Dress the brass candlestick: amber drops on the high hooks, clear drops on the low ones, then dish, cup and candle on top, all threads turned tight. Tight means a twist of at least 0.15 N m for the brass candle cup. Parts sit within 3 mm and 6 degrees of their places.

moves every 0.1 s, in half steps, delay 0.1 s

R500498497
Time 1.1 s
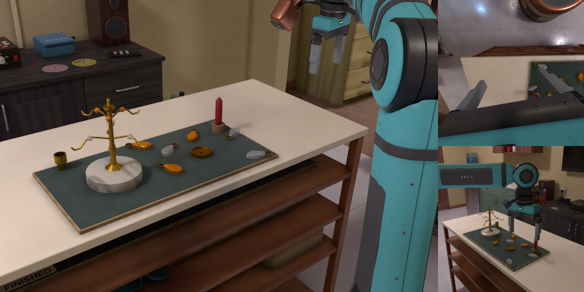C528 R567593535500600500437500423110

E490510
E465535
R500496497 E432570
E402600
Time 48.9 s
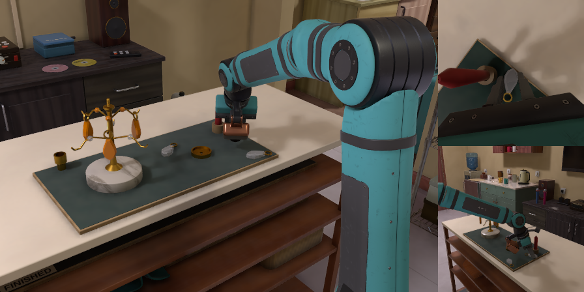C528 R512650555500591542600500500029

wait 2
R500482498
R500466496498502502500
R498454486492510504500
R494454472486520508500
R487460448478528514500
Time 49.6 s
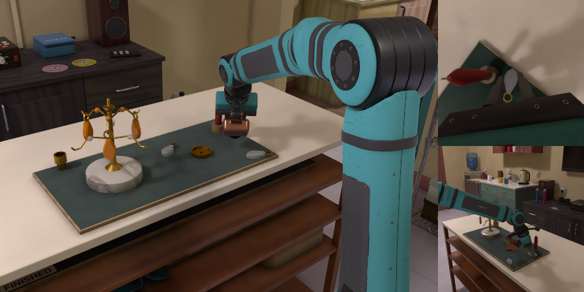C528 R512646554500591541600501498028

R481468427475534517500
R474476408474536520500
R468482400475538522500
R464486397476538525500
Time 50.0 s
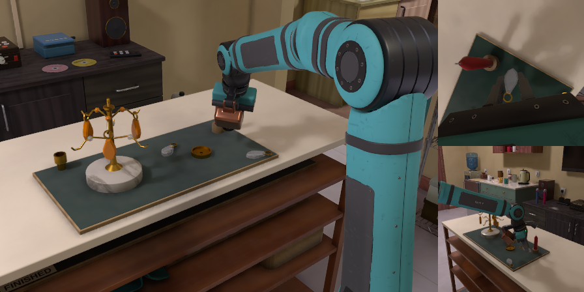C528 R509641545498595530598508481028

R459488397476540527500
R456486401478540528500
R452486405479540528500
R452484410480538529500
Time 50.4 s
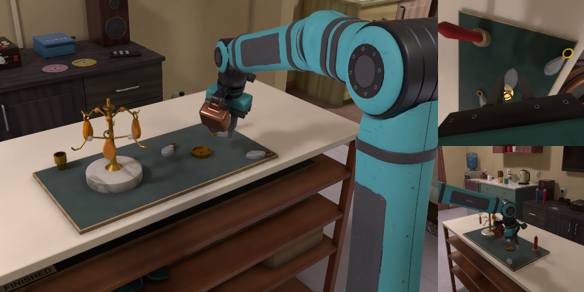C528 R503639529490598519589517459028

R451484413481538528500
R449482414483540529500
R448484417485540530500
R448482418487540531500
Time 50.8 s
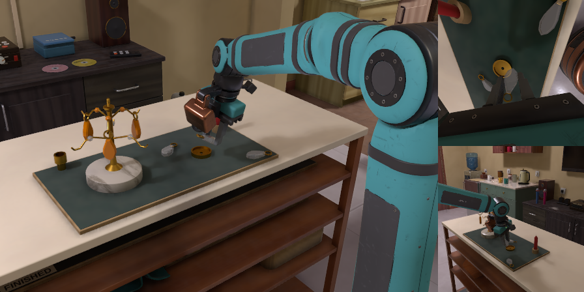C528 R495637515479597512575524439028

R450484418488540531500
R451482417490540532500
R453482418490540531500
R454482419493540531500
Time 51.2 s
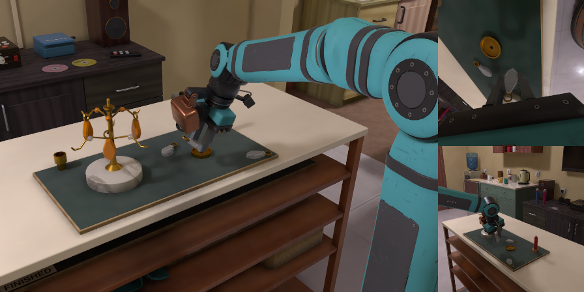C528 R487635503465593512554530422028

R457480421495540532500
R458480423494540533500
R460478425497540533500
R460480432497540533500
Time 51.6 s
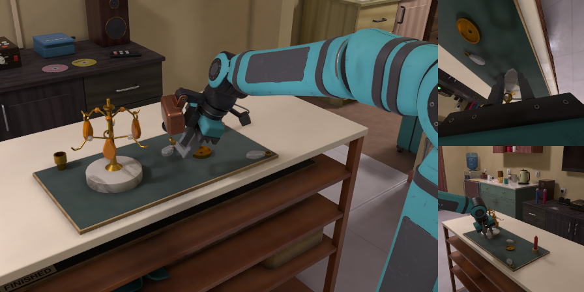C528 R479632490453587518530535411028

R458484438498540532500
R458490452498538532500
R461496466499534530500
R469502481501528524500
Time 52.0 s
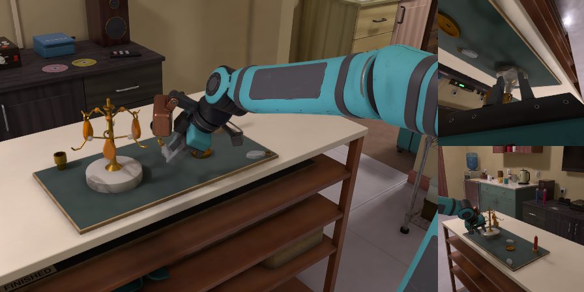C528 R472630480444578528503536407028

R476504493501522518500
R484504497501514512500
hold
hold
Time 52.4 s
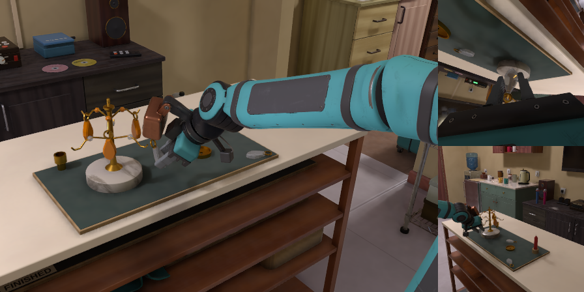C528 R468631478440571537486536408028

hold
R502498500
hold
R498500500502500502500
R492502503505498507500
R485508507506498513500
